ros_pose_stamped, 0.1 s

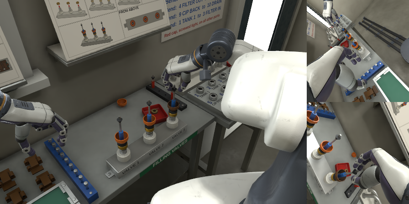R 597 27 1014, 25 1 -97, 37 92 11, 20, tips 15 29 125, 24 64 126, 7 64 125, -10 40 66, -21 39 59. L 341 380 1037, -1 0 -100, -47 88 1, 53, tips 15 -13 125, 24 -81 126, 6 -81 126, -10 -40 66, -22 -39 59. Base. Camera -88 152 1484, 79 -6 -61, -8 -100 0
right_pose: {position: {x: 0.5972, y: 0.0274, z: 1.0135}, orientation: {x: 0.192, y: 0.973, z: 0.031, w: 0.122}}
right_gripper: {position: 0.0201}
right_thumb: {thumb_x: 0.0150, thumb_y: 0.0293, thumb_z: 0.1247}
right_index: {index_x: 0.0238, index_y: 0.0644, index_z: 0.1257}
right_middle: {middle_x: 0.0065, middle_y: 0.0644, middle_z: 0.1253}
right_ring: {ring_x: -0.0099, ring_y: 0.0401, ring_z: 0.0656}
right_little: {little_x: -0.0210, little_y: 0.0393, little_z: 0.0592}
left_pose: {position: {x: 0.3408, y: 0.3800, z: 1.0369}, orientation: {x: 0.244, y: -0.970, z: -0.002, w: 0.004}}
left_gripper: {position: 0.0530}
left_thumb: {thumb_x: 0.0151, thumb_y: -0.0129, thumb_z: 0.1247}
left_index: {index_x: 0.0239, index_y: -0.0810, index_z: 0.1257}
left_middle: {middle_x: 0.0060, middle_y: -0.0809, middle_z: 0.1256}
left_ring: {ring_x: -0.0096, ring_y: -0.0403, ring_z: 0.0658}
left_little: {little_x: -0.0216, little_y: -0.0387, little_z: 0.0595}
base: {forward: 0.0000, left: 0.0000, turn_left: 0.000}

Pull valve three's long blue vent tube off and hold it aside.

right_pose: {position: {x: 0.5972, y: 0.0275, z: 1.0005}, orientation: {x: 0.192, y: 0.973, z: 0.031, w: 0.122}}
right_gripper: {position: 0.0140}
right_thumb: {thumb_x: 0.0150, thumb_y: 0.0323, thumb_z: 0.1247}
right_index: {index_x: 0.0238, index_y: 0.0604, index_z: 0.1257}
right_middle: {middle_x: 0.0065, middle_y: 0.0604, middle_z: 0.1253}
right_ring: {ring_x: -0.0100, ring_y: 0.0401, ring_z: 0.0654}
right_little: {little_x: -0.0207, little_y: 0.0397, little_z: 0.0590}
left_pose: {position: {x: 0.3407, y: 0.3800, z: 1.0369}, orientation: {x: 0.244, y: -0.970, z: -0.002, w: 0.004}}
left_gripper: {position: 0.0529}
left_thumb: {thumb_x: 0.0150, thumb_y: -0.0131, thumb_z: 0.1247}
left_index: {index_x: 0.0239, index_y: -0.0811, index_z: 0.1257}
left_ring: {ring_x: -0.0097, ring_y: -0.0404, ring_z: 0.0659}
left_little: {little_x: -0.0213, little_y: -0.0391, little_z: 0.0591}
